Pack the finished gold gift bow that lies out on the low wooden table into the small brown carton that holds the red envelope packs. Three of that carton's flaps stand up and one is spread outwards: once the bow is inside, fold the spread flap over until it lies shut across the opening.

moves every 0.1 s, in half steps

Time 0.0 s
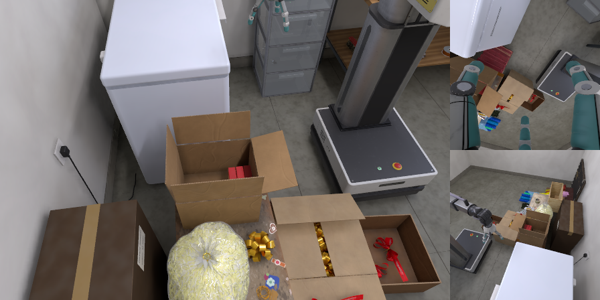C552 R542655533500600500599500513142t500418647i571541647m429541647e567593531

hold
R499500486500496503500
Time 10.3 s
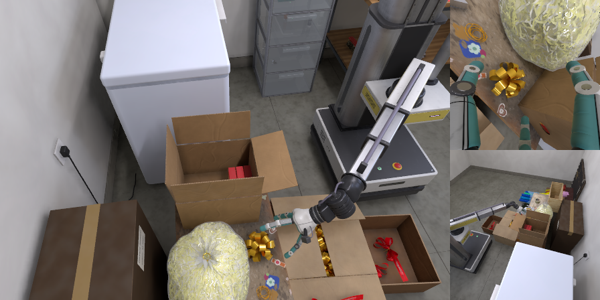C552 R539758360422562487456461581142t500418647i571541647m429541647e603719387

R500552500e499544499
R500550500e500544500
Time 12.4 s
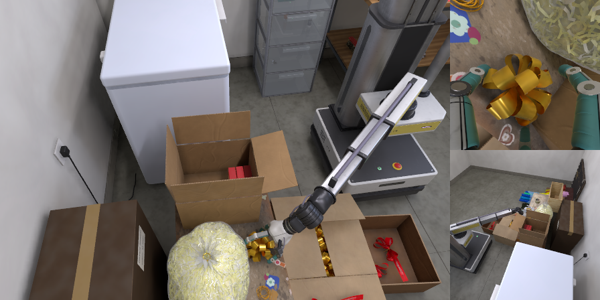C552 R527785361436576490449468580121t500431647i559534647m441534647e583738385

Rt500503500i497498500m503498500
Rt500503500i497498500m503498500
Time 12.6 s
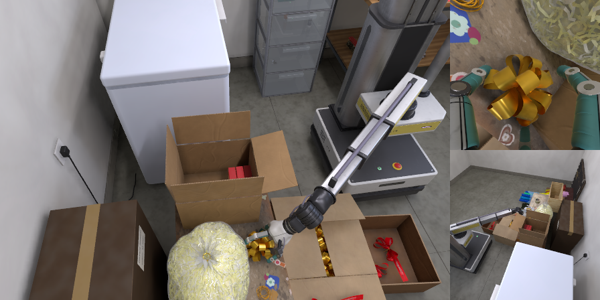C552 R527785361436576490449468579117t500433647i557533647m443533647e583738385

Rt500503500i497498500m503498500
Rt500503500i497498500m503498500
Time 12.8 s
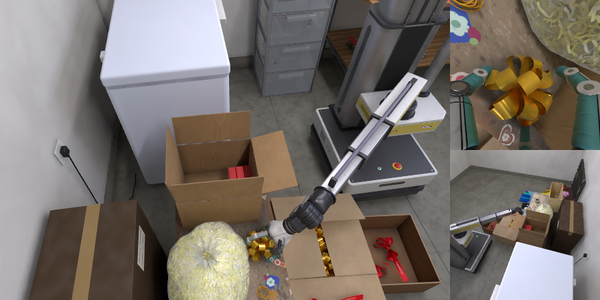C552 R527785361436576490449468580114t500434647i556532647m444532647e583738385

Rt500503500i497498500m503498500
Rt500503500i497498500m503498500
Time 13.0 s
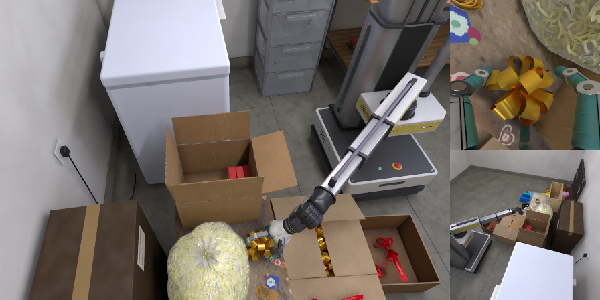C552 R527785361436576490449468580110t500436647i554531647m446531647e583738385

Rt500501500i496498500m504498500
Rt500501500i497499500m503499500
Rt500506500i492496500m508495500
Rt500512500i486492500m514492500
Ri485491500m515491500
hold
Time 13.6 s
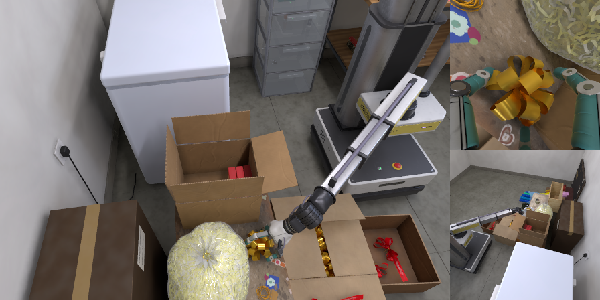C552 R527785361436576490449468580107t500438647i553530647m447531647e583738385

R500496500
R500486500m515491500e500486500
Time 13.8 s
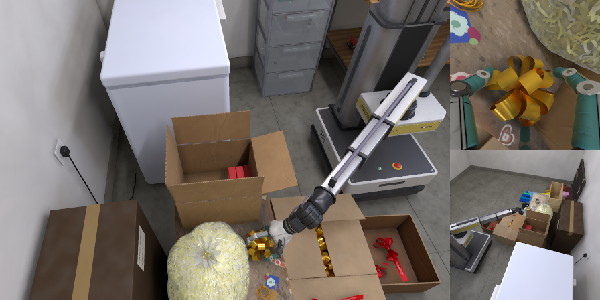C552 R527785361436576490449468580107t500438647i553530647m447531647e583738385

R500476500e500476500
R501466501e500466500
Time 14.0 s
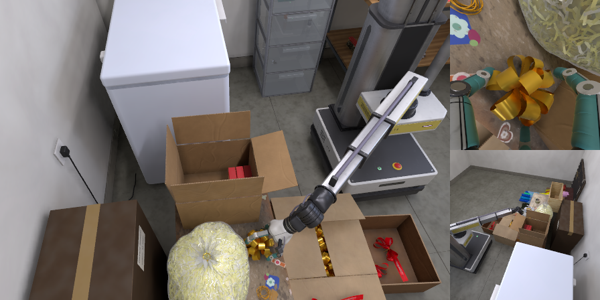C552 R527782361436576490449468580107t500438647i553530647m447531647e583735385

R501458501e501460501
R500448500e503456500
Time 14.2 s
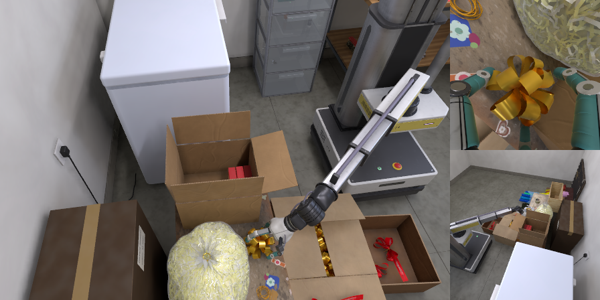C552 R527778361436576490449468580107t500438647i553530647m447531647e583731385

R499442499e506454500
R500444500e506456500
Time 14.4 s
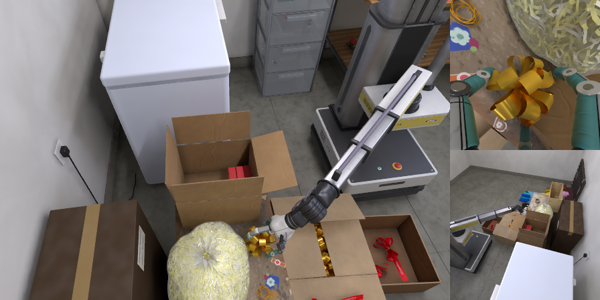C552 R527772361435575490449467580107t500438647i553530647m447531647e584726385

R500446500e503456500
R500448500e500456500
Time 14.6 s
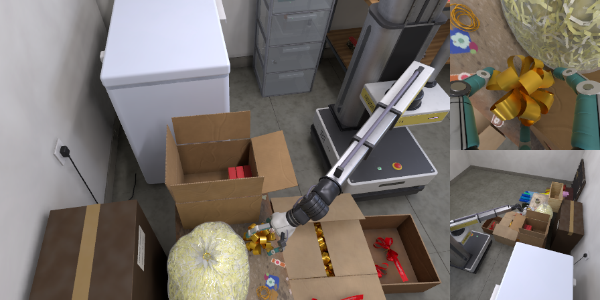C552 R527767361435575489449467580107t500438647i553530647m447531647e584721386

R500446500e503456500
R500446500e503456500
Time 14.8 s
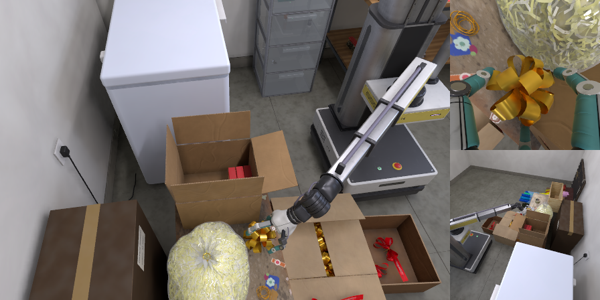C552 R527762361435575489449467580107t500438647i553530647m447531647e584716386

R500448500e503456500
R500448500e500456500
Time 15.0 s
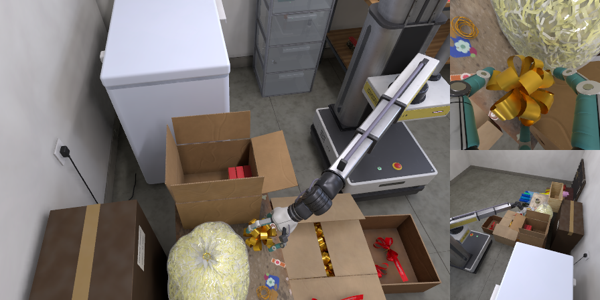C552 R527757361435575489449467580107t500438647i553530647m447531647e584711386

R500448500e501456501
R500448500e500456500
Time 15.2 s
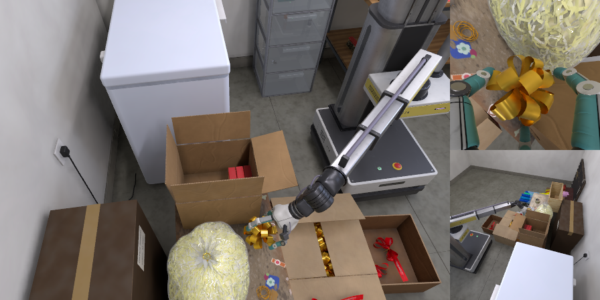C552 R527752361435575489449467580107t500438647i553530647m447531647e584706386

R500450500e500456500
R500446500e503456500
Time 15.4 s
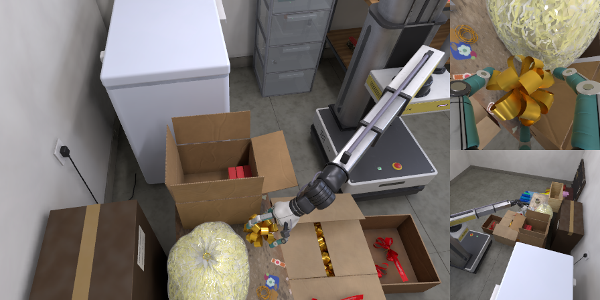C552 R527747361435575489449467580107t500438647i553530647m447531647e584701385

R500448500e501456501
R501448501e501456501
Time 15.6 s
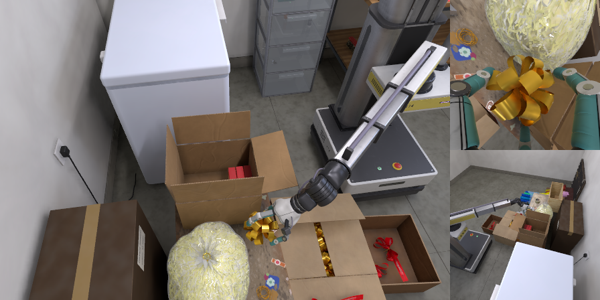C552 R527742361435575489449467580107t500438647i553530647m447531647e584696385

R500448500e501456501
R500446500e503456500
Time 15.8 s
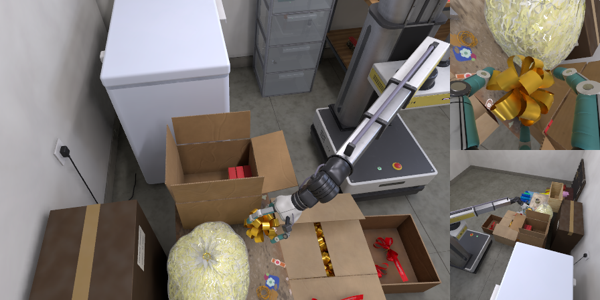C552 R527737361435575489449467580107t500438647i553530647m447531647e584691386

R500446500e501456499
R500448500e500456500
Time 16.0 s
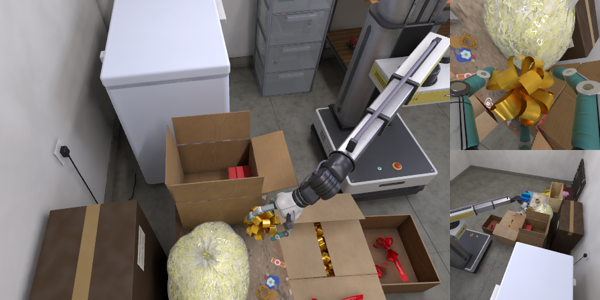C552 R527732361435575489449467580107t500438647i553530647m447531647e584686386

R500454500e499456499
R500462500e493456499
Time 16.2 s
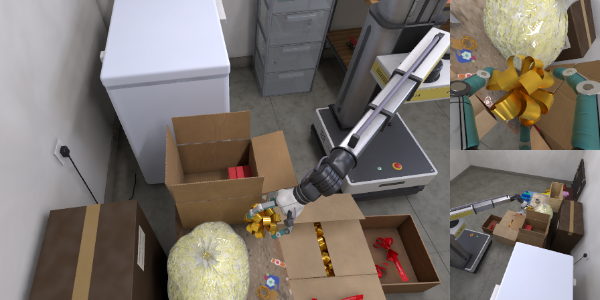C552 R527728361435575489449467580107t500438647i553530647m447531647e584681385

R500472500e496468499
R500486500e499484499
